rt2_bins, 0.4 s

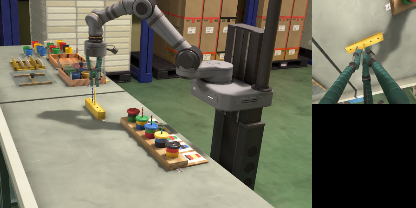R 541 -288 145, 0 0 -100, -34 94 0, 17. Base. Camera 1111 1427 706, -44 -83 -34, -89 44 6

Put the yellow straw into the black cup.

0 128 127 126 128 128 128 221 128 128 128
